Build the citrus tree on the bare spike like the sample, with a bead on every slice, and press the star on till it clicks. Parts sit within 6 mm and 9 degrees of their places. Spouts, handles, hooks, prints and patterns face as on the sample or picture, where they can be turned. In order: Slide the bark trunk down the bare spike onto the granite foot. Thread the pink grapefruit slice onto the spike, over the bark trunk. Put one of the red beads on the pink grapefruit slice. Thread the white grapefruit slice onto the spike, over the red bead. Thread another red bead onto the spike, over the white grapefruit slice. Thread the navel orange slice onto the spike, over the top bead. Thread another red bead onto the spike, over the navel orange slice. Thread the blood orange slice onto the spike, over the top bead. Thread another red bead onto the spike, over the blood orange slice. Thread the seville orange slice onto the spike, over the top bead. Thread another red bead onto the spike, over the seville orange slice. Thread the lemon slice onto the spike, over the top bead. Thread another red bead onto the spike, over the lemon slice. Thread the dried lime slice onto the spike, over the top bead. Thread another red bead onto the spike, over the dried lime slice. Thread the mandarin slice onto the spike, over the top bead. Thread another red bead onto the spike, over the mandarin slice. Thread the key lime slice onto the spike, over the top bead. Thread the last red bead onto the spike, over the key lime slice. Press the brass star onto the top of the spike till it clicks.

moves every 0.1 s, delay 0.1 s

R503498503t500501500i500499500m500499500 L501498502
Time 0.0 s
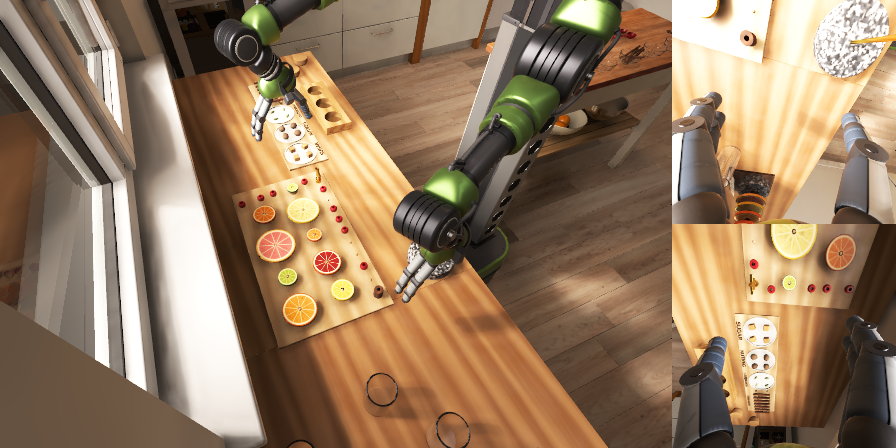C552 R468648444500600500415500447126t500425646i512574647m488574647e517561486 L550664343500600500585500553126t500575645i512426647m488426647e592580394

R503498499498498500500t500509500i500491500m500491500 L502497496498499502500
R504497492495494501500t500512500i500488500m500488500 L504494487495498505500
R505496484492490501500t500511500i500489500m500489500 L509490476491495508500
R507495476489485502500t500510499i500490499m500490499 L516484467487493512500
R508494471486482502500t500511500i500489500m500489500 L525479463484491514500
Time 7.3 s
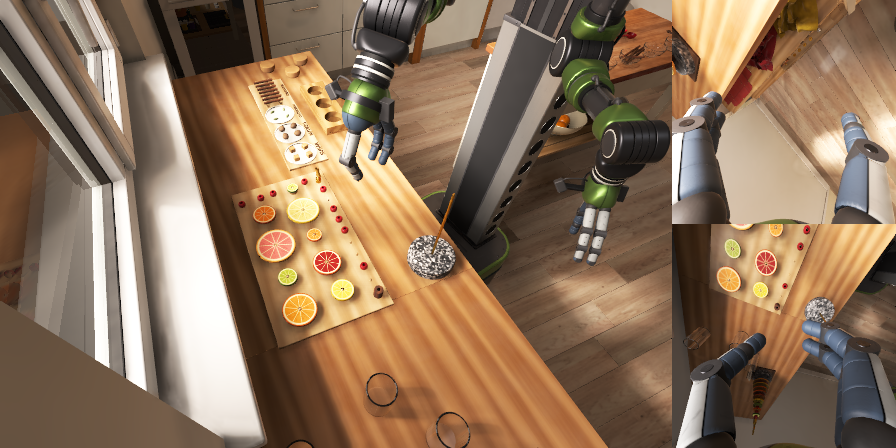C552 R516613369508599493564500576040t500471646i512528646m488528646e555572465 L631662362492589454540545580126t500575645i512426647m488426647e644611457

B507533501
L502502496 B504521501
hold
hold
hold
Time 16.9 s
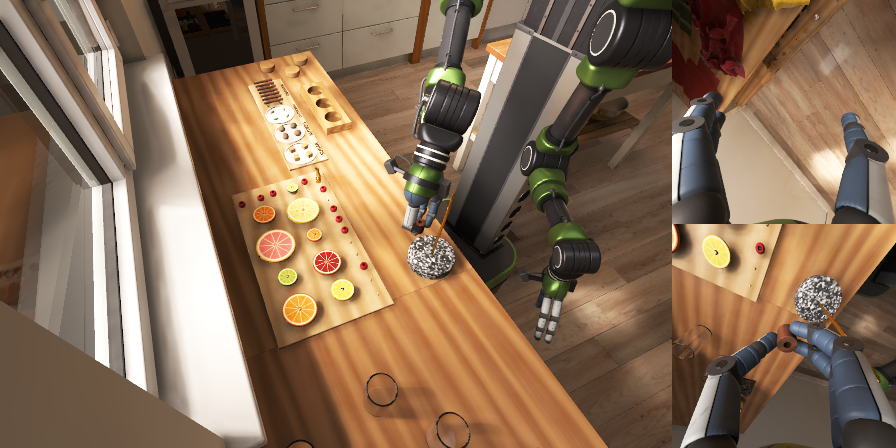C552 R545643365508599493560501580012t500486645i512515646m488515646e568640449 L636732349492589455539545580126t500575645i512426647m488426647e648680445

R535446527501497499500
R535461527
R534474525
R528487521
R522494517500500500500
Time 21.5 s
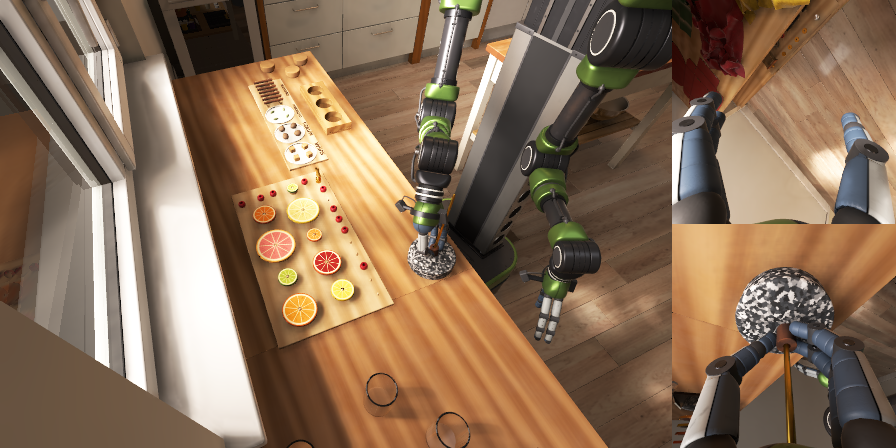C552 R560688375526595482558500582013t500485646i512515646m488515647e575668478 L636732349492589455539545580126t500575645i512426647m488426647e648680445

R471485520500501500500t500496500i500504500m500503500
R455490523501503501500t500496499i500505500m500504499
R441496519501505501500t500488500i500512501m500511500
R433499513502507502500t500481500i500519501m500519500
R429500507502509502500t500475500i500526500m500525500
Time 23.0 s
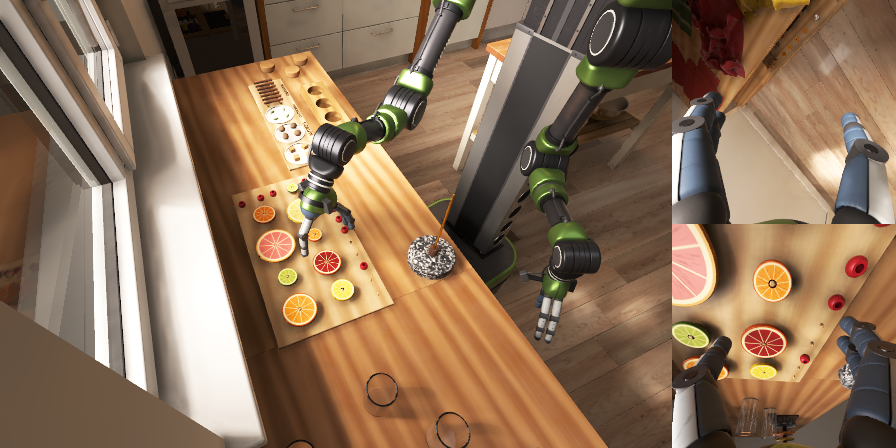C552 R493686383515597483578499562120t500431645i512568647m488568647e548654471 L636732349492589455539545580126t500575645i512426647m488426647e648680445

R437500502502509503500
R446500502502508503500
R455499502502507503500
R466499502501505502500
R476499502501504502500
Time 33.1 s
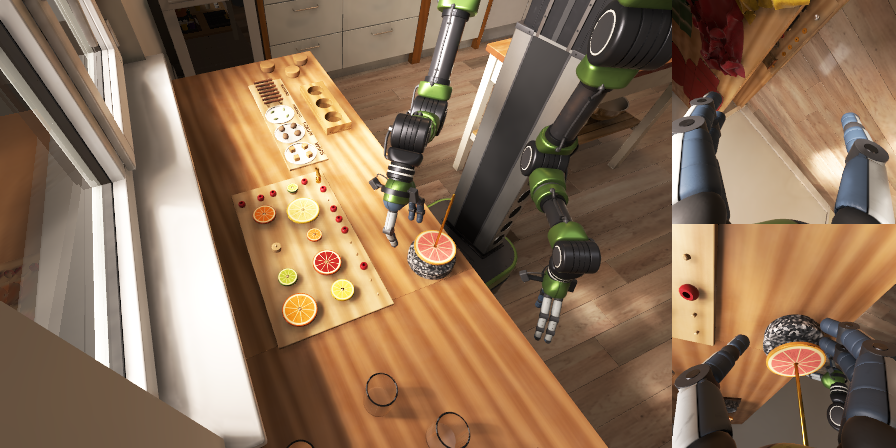C552 R538682388521597484566498575070t500456646i512543647m488544647e568668480 L636732349492589455539545580126t500575645i512426647m488426647e648680445

R432510536510518508500t500512500i500488500m500488500
R435509535510518508500t500512500i500488500m500488500
R439509533509517508500t500504500i500497500m500497500
R446508529508515507500t500504499i500497499m500497499
R454506524507513506500t500503500i500497500m500497500
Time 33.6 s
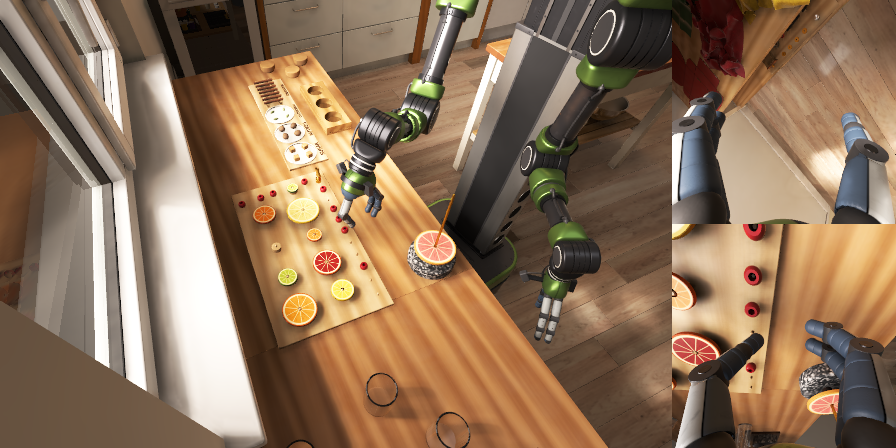C552 R515686400509599492580497560046t500468646i512532647m488532647e563667482 L636732349492589455539545580126t500575645i512426647m488426647e648680445

R465504519505510505500i500498500m500498500
R475503514504507504500t500504500i500497500m500497500
R485502509t500502500i500497500m500497500
Rt500502500i500498500m500498500
Rt500504499i500496499m500496499
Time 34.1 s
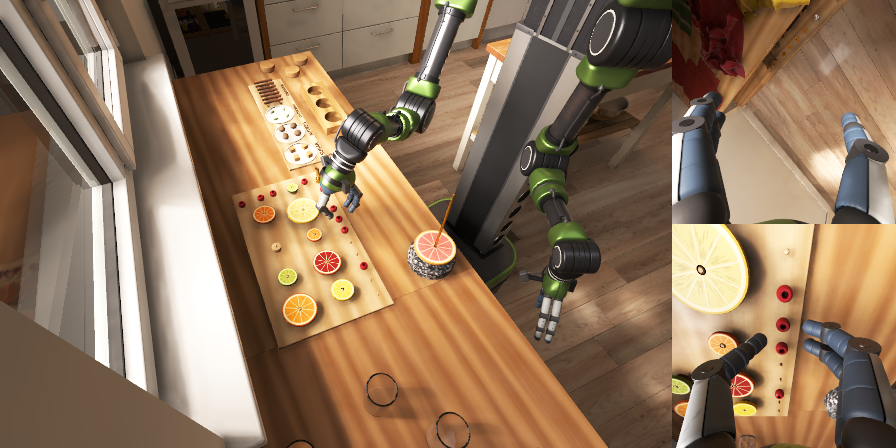C552 R503687406504600498586498550038t500473645i512528646m488528646e559666482 L636732349492589455539545580126t500575645i512426647m488426647e648680445

Rt500501500i500499500m500499500
Rt500499500i500499500m500499500
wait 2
R501509501t500504500i500496500m500496500
R501518501
R501523501i500496500m500496500
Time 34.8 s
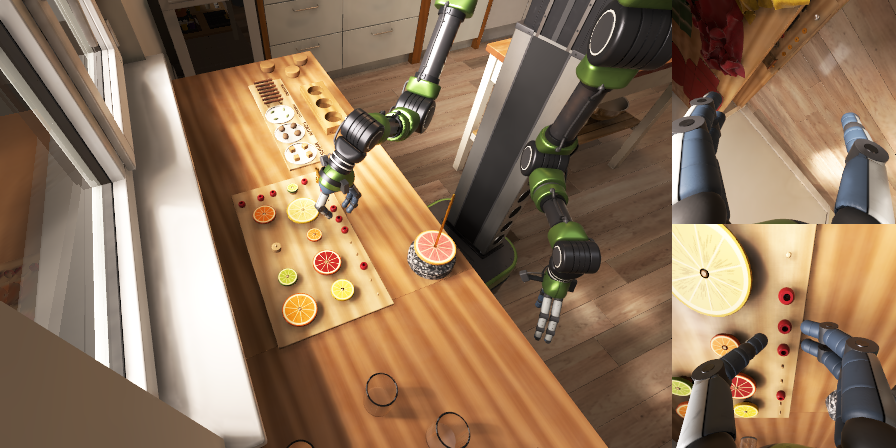C552 R503689406503600498586498550033t500475645i512525646m488525646e560667483 L636732349492589455539545580126t500575645i512426647m488426647e648680445

R501520501t500504500i500496500m500496500
Rt500504500i500496500m500496500
R501506501t500504500i500496500m500496500
Rt500504500i500496500m500496500
Rt500504500i500496500m500496500
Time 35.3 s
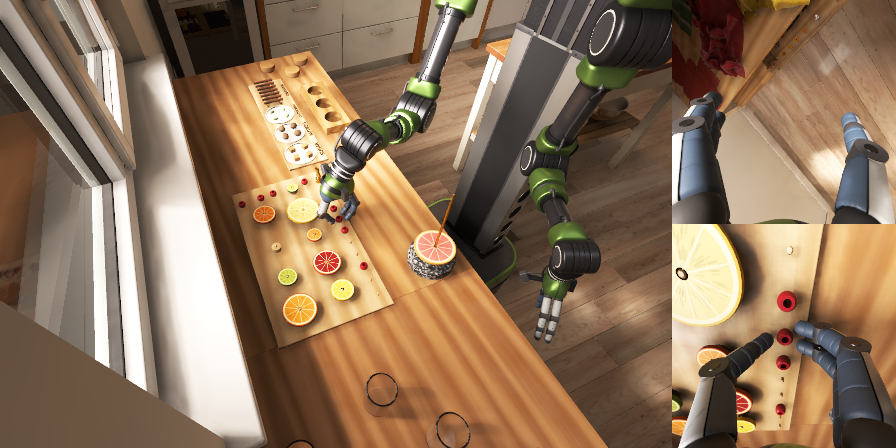C552 R503695406503600498586498550022t500481645i512519646m488520646e561668484 L636732349492589455539545580126t500575645i512426647m488426647e648680445

Rt500504500i500496500m500496500
Rt500504500i500496500m500496500
Rt500504500i500496500m500496500
R500497501t500504500i500496500m500496500
R501486501t500499500i500496500m500501500
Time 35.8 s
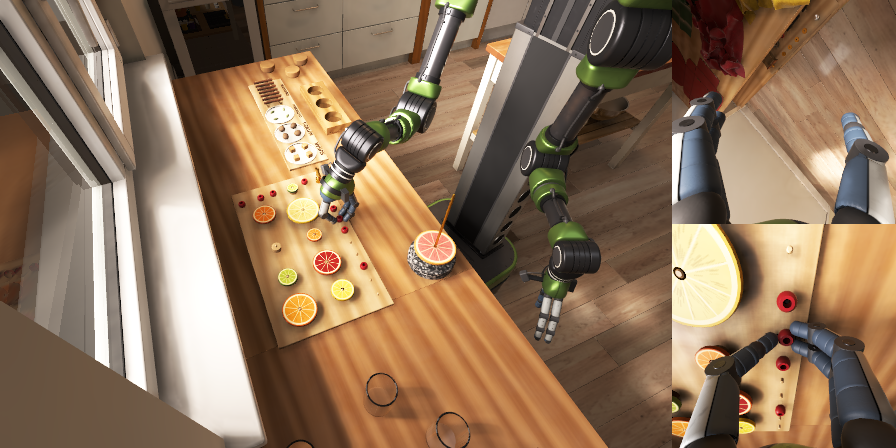C552 R503695406503600498586498550013t500485645i512514646m488515646e561668484 L636732349492589455539545580126t500575645i512426647m488426647e648680445

R503473500t500501500i500499500m500499500
R511457496500498500500t500504498i500498499m500497499
R522447490499495500500t500508497i500497498m500495498
R533442484499492500500
R541442480499489499500m500495498
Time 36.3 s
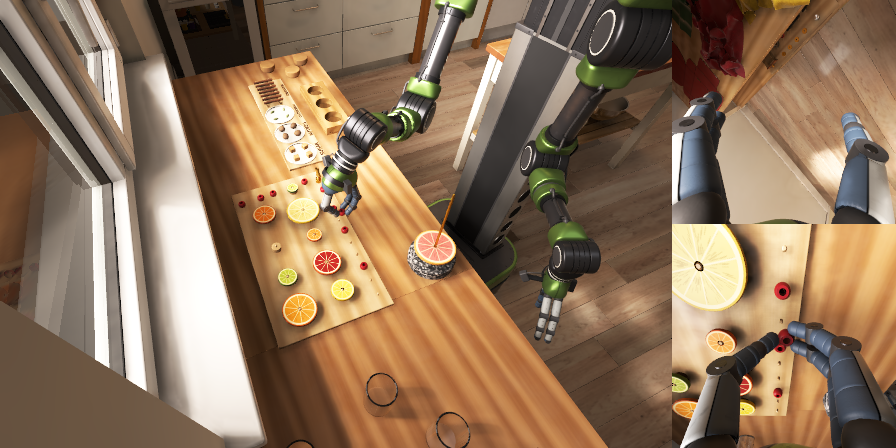C552 R505685405503600498586498552009t500487645i512513646m488514646e560666481 L636732349492589455539545580126t500575645i512426647m488426647e648680445

R546443478499488499500i500496499
R548444477499488499500
R549443477499488499500
R549443476499488499500
R549443477499487499500
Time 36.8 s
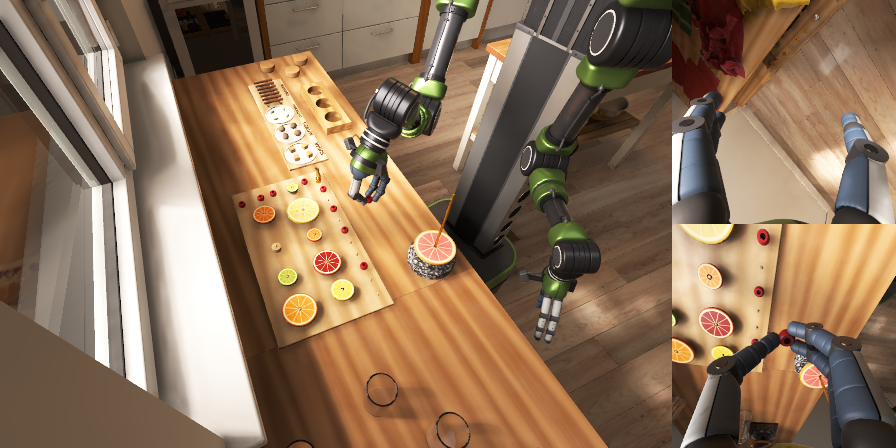C552 R522663396504600497577499564009t500488645i512512646m488514646e562660471 L636732349492589455539545580126t500575645i512426647m488426647e648680445

R549444477499487500500
R549444477499487500500
R549445477499488500500
R549450477499489499500
R548457477499491499500
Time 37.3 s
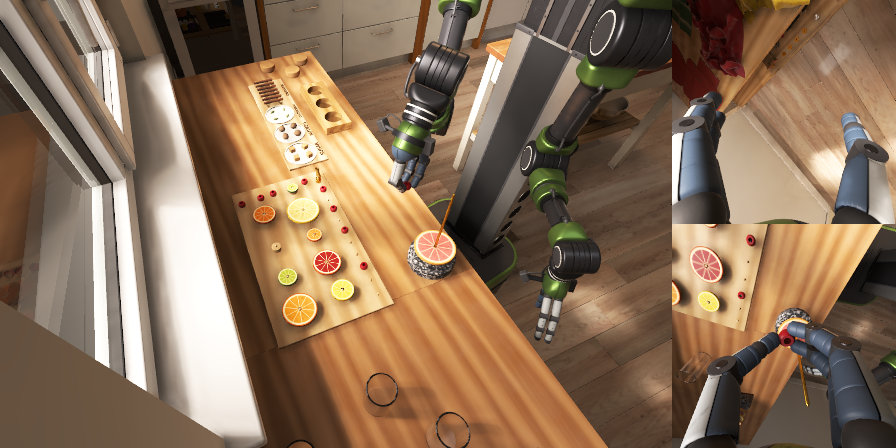C552 R541642386505600496565500576009t500488645i512512646m488514646e567650457 L636732349492589455539545580126t500575645i512426647m488426647e648680445

R545468479499493499500
R540479481499495500500
R533489485
R524495489
R515498494
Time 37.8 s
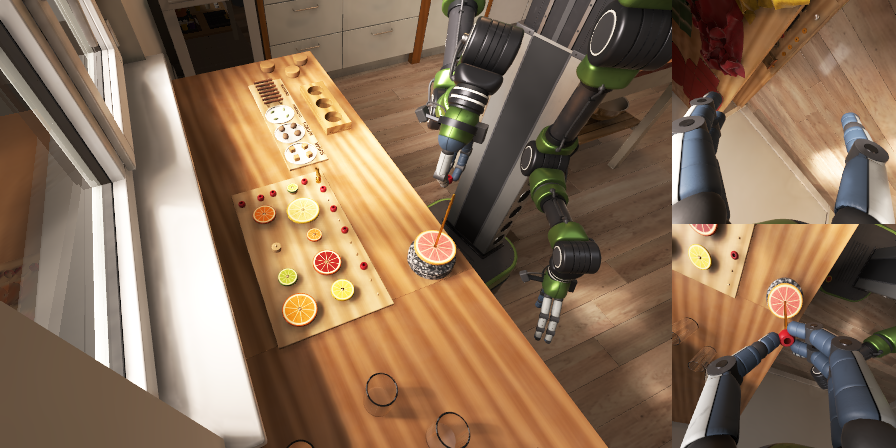C552 R557630378505600496558500581009t500488645i512512646m488514646e574641448 L636732349492589455539545580126t500575645i512426647m488426647e648680445

hold
hold
hold
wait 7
R500503500t500503499i500497499
R499507499m500496499
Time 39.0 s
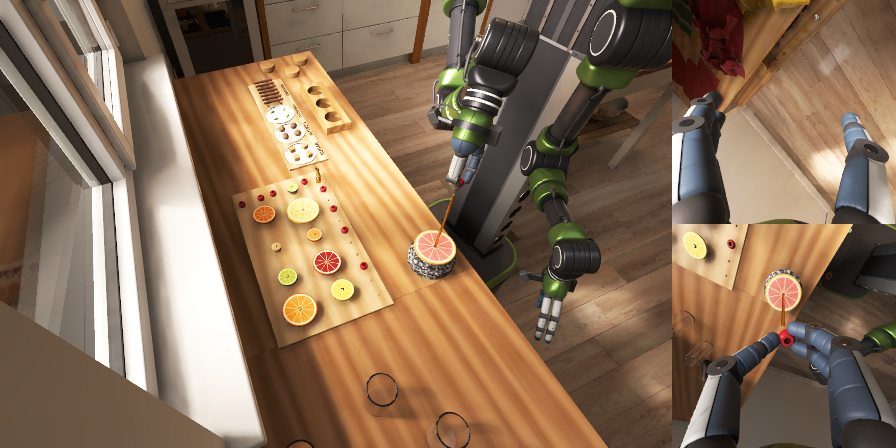C552 R561630376505600496558500582009t500487645i512512646m488514646e576640448 L636732349492589455539545580126t500575645i512426647m488426647e648680445

R498511499t500502500i500498499
R499512500
R500514501
R500516502500500499500m500497499
R500520502498500497500i500499500
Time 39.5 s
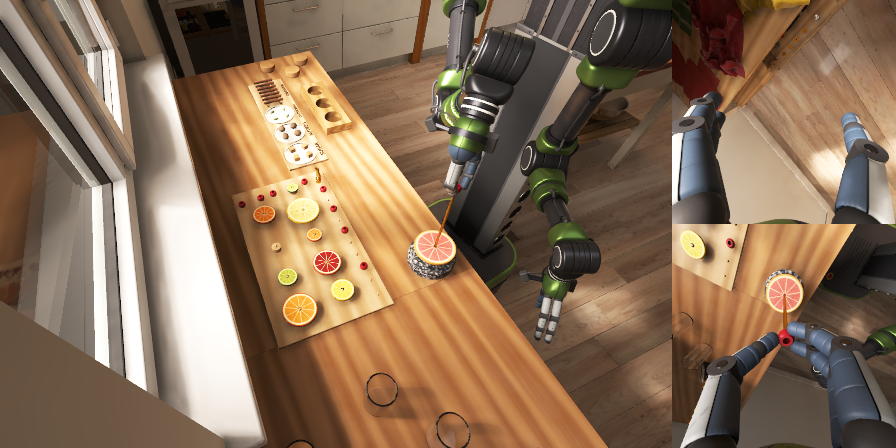C552 R561634375505600496558500582009t500486646i512512646m488514646e576643450 L636732349492589455539545580126t500575645i512426647m488426647e648680445

R499524502496500494500m500498499
R499532503493500490500
R498540503490500486500
R499548503489500485500
R499553503490500486500t500502499
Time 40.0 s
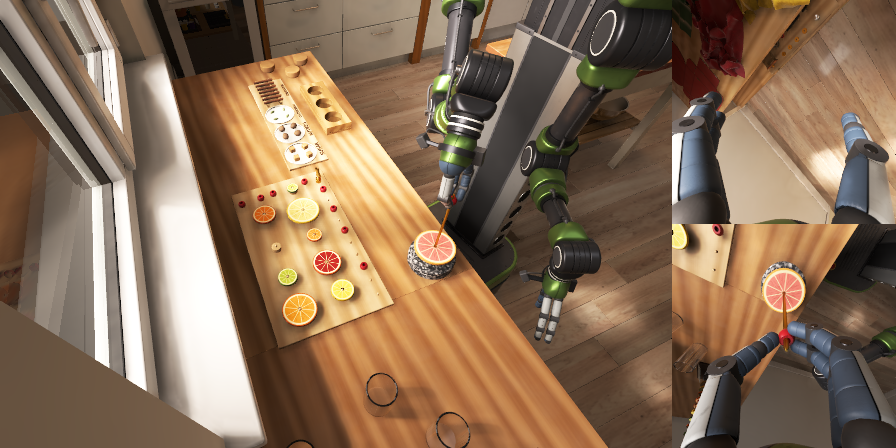C552 R560644375514599490558500582010t500487646i512513646m488514646e574649455 L636732349492589455539545580126t500575645i512426647m488426647e648680445

R500558503493500490500
R500561502
R501562502
R500560502
R501552502
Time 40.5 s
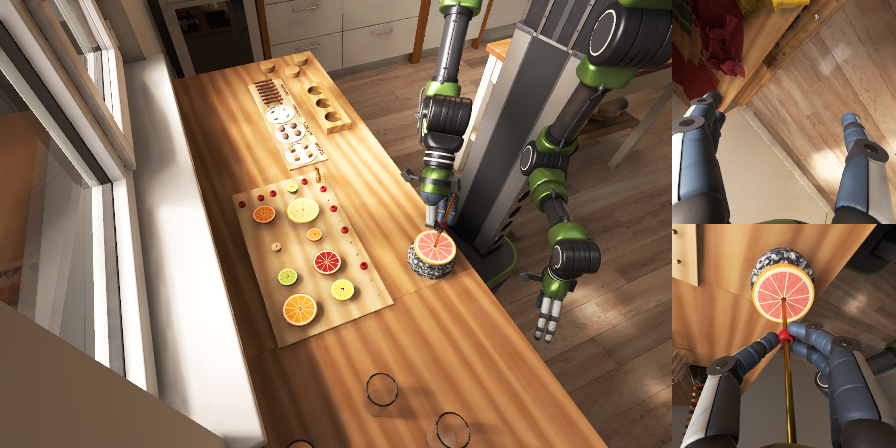C552 R560665376526595482558499582010t500486645i512513646m488514646e573661469 L636732349492589455539545580126t500575645i512426647m488426647e648680445

R500541502
R501526501
R500514501
hold
hold
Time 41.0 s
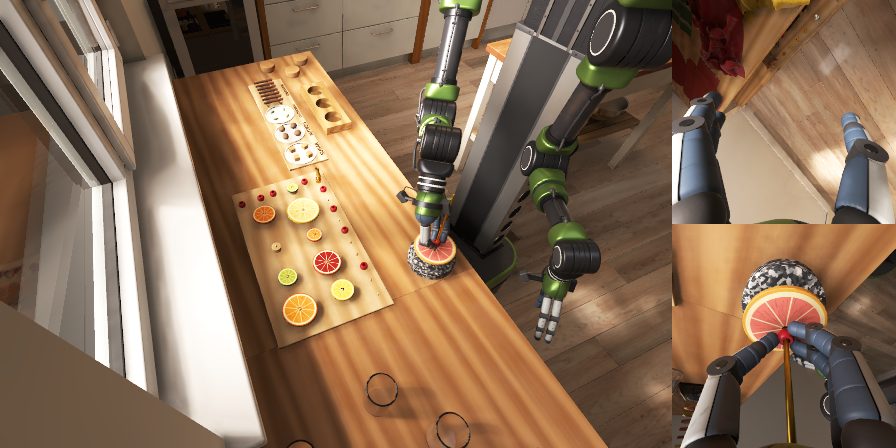C552 R560681376527595482558499582010t500486645i512513646m488514646e575666475 L636732349492589455539545580126t500575645i512426647m488426647e648680445

hold
R501498501m500499500
R500496502t500501500i500499500
R496487506t500499500i500501500m500501500
R490477512t500498500i500503500m500502500
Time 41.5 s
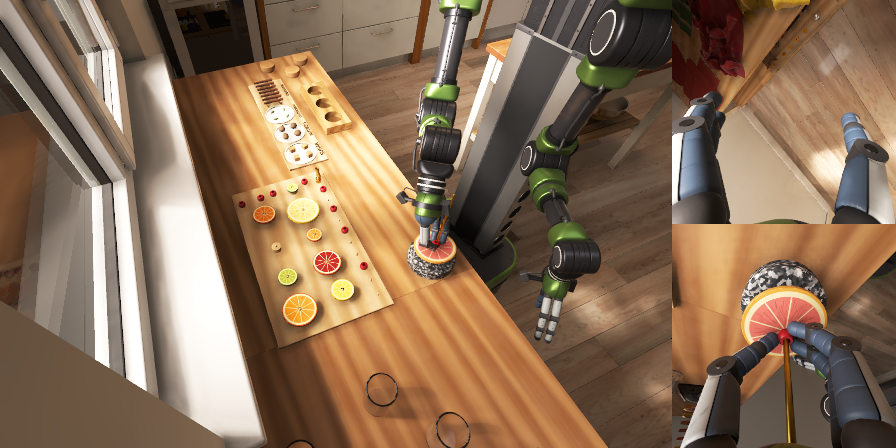C552 R560681376527595482558499582010t500486645i512513646m488514646e575666475 L636732349492589455539545580126t500575645i512426647m488426647e648680445

R475470521500501500500t500496500i500504500m500504500
R460470529500503501500t500495500i500506500m500504500
R446481532501506501500t500487500i500513500m500513500
R438494533502509502500t500480500i500520500m500520500
R434505532503512502500t500475500i500526500m500526500
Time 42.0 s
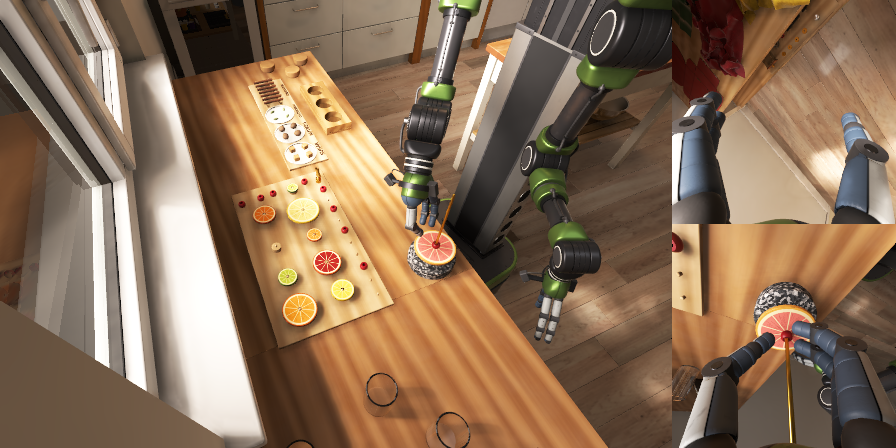C552 R550672383526595481560500580023t500480646i512519646m488520647e570666476 L636732349492589455539545580126t500575645i512426647m488426647e648680445

R432511531504514503500t500473500i500528500m500529500
R432514530504514503500t500472500i500529500m500529500
R431515530504514503500t500478500i500522500m500521500
R431516530503514503500t500486499
R431515530503515503500t500494499
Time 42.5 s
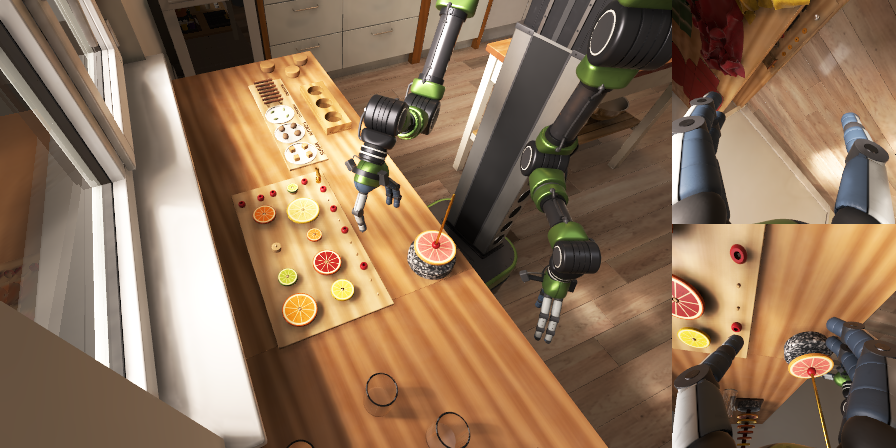C552 R524676394520596482572498569100t500441646i512557647m488559647e562666481 L636732349492589455539545580126t500575645i512426647m488426647e648680445

R431515530503515504500
R432515530503514504500
R435515529503514503500
R439514527503513503500
R447511523503511503500
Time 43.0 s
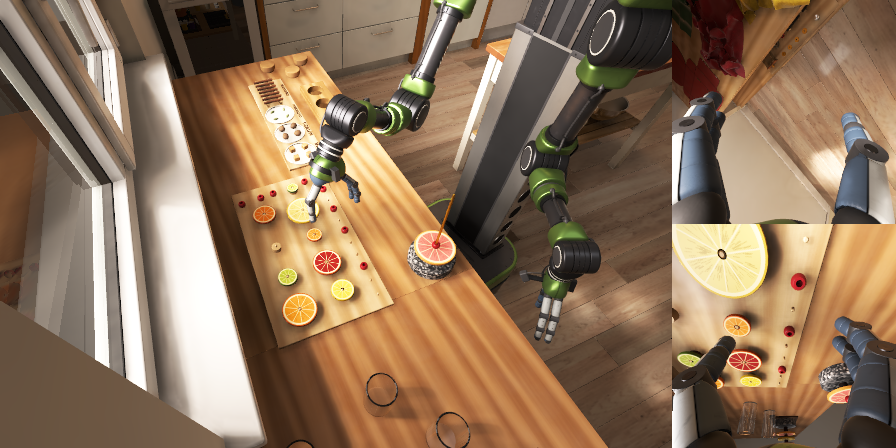C552 R498682405513598482584499554110t500435645i512563647m488563647e554665484 L636732349492589455539545580126t500575645i512426647m488426647e648680445

R456509519502509503500
R467507515502507502500
R476505512501505502500
R485502508
R493501504500502501500
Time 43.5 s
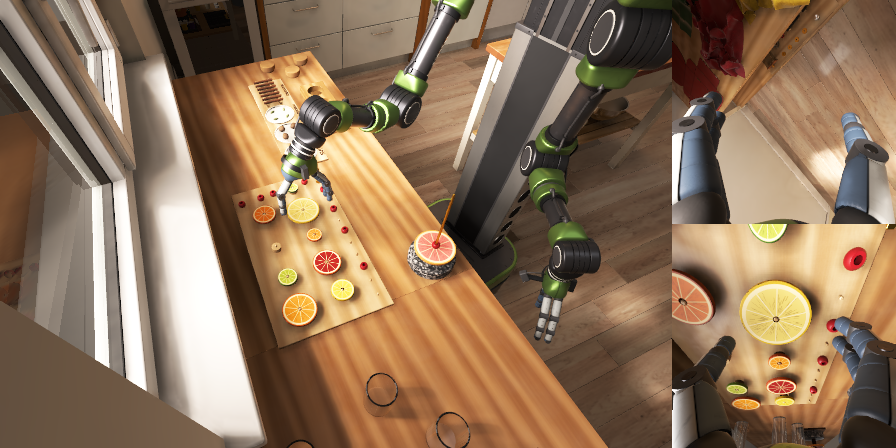C552 R481686412508598484590499544110t500435645i512563647m488563647e548663485 L636732349492589455539545580126t500575645i512426647m488426647e648680445

hold
hold
hold
hold
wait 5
R500509501t500505500i500496499m500497499
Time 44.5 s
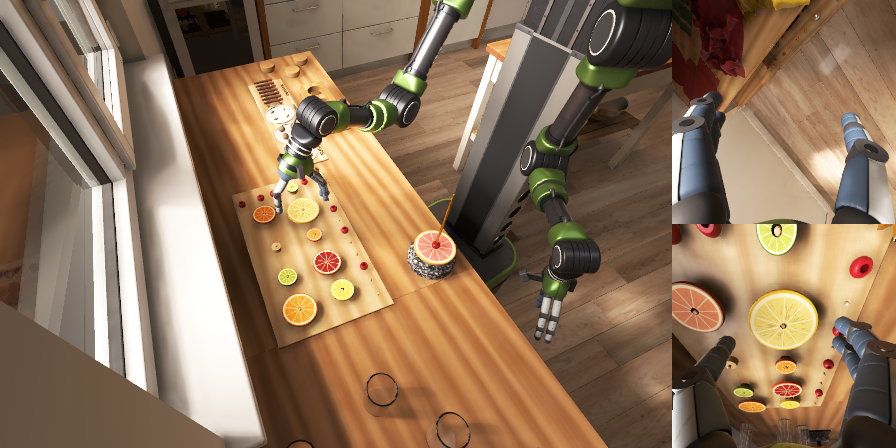C552 R479686412507598484591500542110t500435645i512563647m488563647e548663485 L636732349492589455539545580126t500575645i512426647m488426647e648680445

R500518501
R501523501t500505500i500496500m500496500
R501520501t500505500i500495500m500495500
Rt500505500i500494500m500495500
R500506501t500505500m500495500
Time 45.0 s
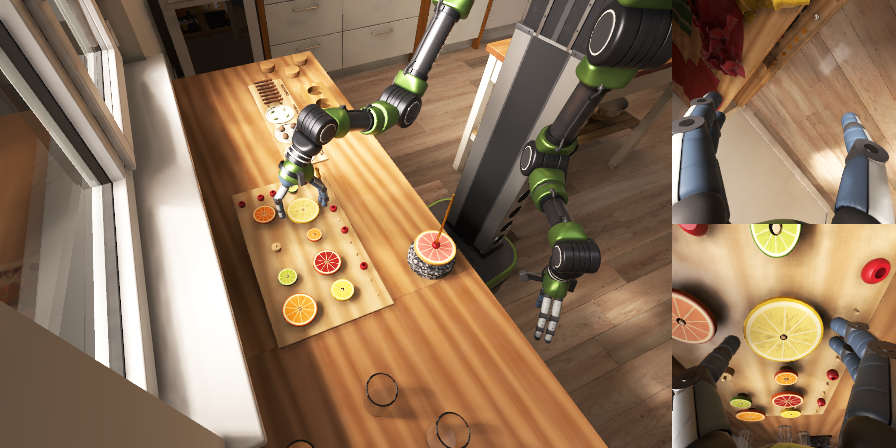C552 R479693412507598484591500542098t500442645i512557647m488558647e549664487 L636732349492589455539545580126t500575645i512426647m488426647e648680445

Rt500505500i500495500m500495500
Rt500505500i500494500m500495500
Rt500505500i500494500m500495500
Rt500505500i500494500m500495500
Rt500501500i500499500m500495500
Rt500502500i500498500m500499500
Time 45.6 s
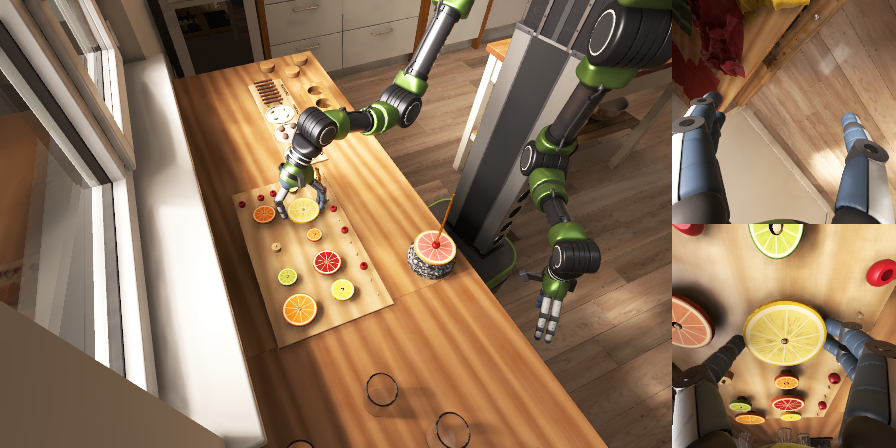C552 R479694412507598484591500542085t500448645i512550646m488551646e549664487 L636732349492589455539545580126t500575645i512426647m488426647e648680445

Rt500506500i500496500m500497500
R501497501
R501487500i500495500m500496500
R504475499500499500500
R513461495500497500500
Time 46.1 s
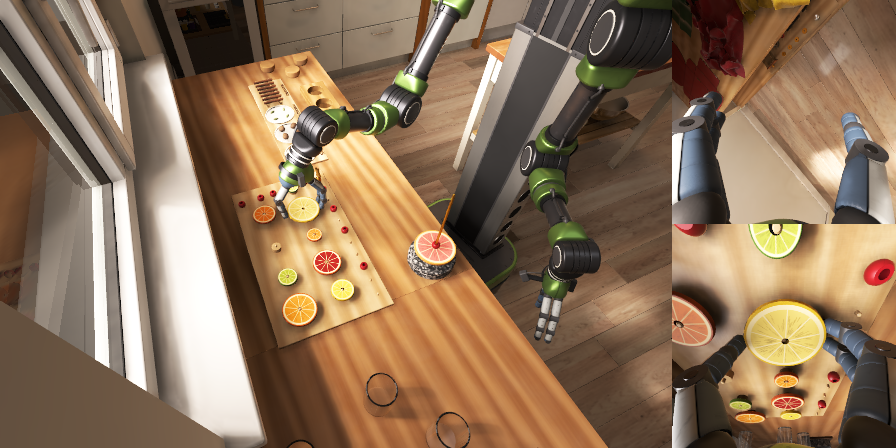C552 R479692412507598484591500542082t500450645i512549646m488550646e549664487 L636732349492589455539545580126t500575645i512426647m488426647e648680445

R524453490500494500500
R537450484500491500500
R547451480500489500500
R553454478500488499500
R555455477500488499500
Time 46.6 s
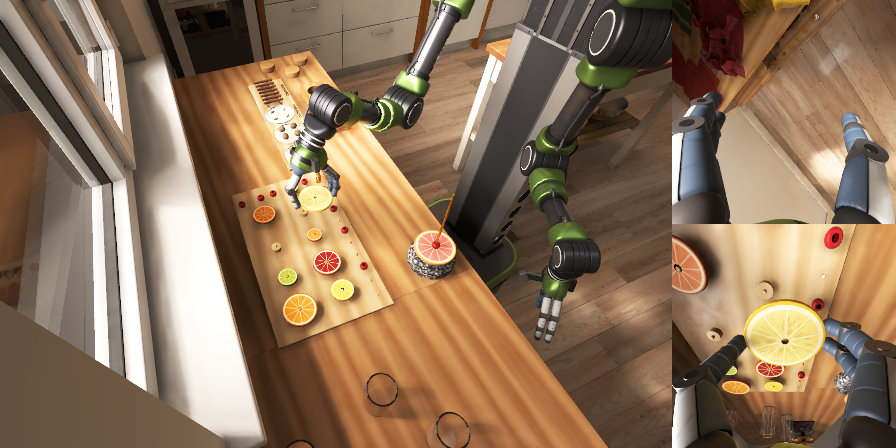C552 R492674406508599485586500552081t500450645i512548646m488549646e550662481 L636732349492589455539545580126t500575645i512426647m488426647e648680445

R556456477500487499500
R556456477500487500500
R556457477500487500500
R556456477500487500500
R556456476500487499500
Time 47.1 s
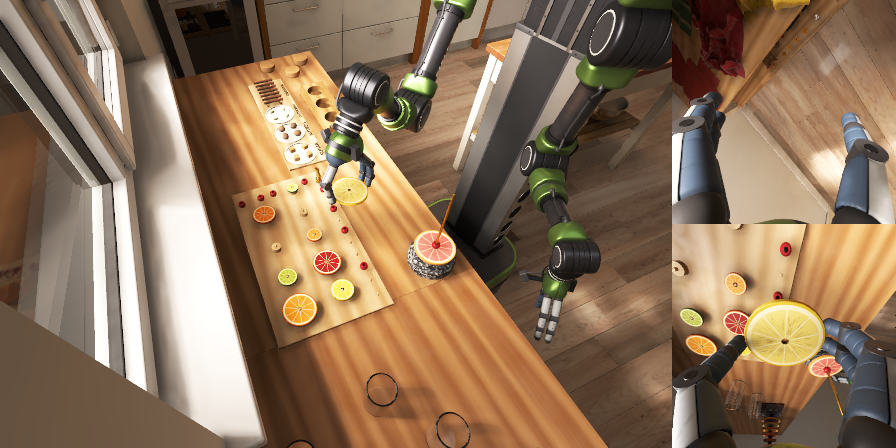C552 R511659398511599486577501564081t500450645i512548646m488549646e554659474 L636732349492589455539545580126t500575645i512426647m488426647e648680445

R556456476500487499500
R556457476500487499500
R556458477500488500500
R557462477500489500500
R558467476500491500500
